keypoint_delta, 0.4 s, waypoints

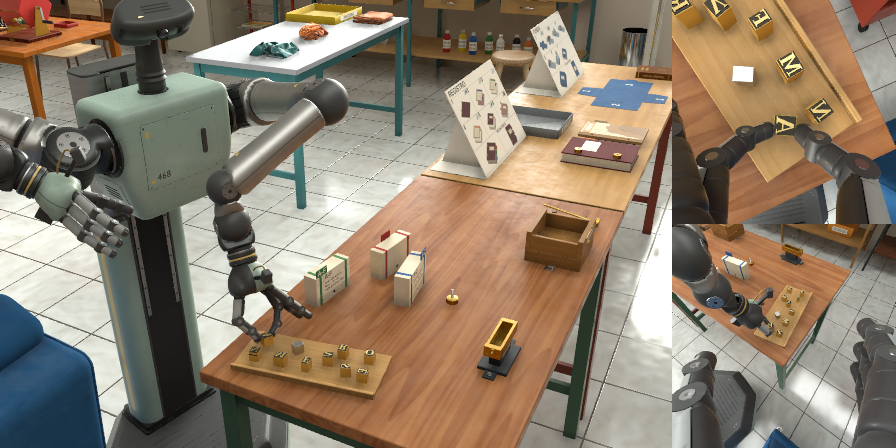R -405 573 1146, 82 57 7, 14 -7 -99, 126, tips 0 -75 145, 23 74 147, 0 74 147, -23 74 147. L -176 870 1223, 25 89 -39, -84 0 -54, 16, tips 0 18 144, 23 -96 135, 0 -16 146, -23 -96 135. Base. Camera 1714, -1 46 89, 100 3 0

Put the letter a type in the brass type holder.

R500500501500500499499499499 L508452491513500509488500493t500490497i500507505m500515495r500507505
